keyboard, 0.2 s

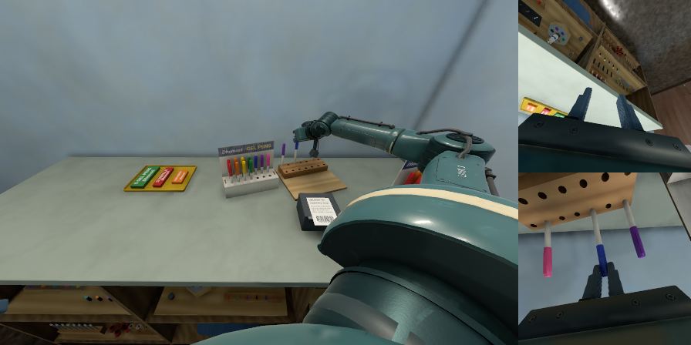R 171 326 705, -24 61 75, -95 0 -31, 12. L -468 357 90, -21 90 37, -86 0 -50, 46. Base. Head -40 36. Camera 495, 0 58 81, 100 0 0

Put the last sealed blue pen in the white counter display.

R> r27 s3 x2
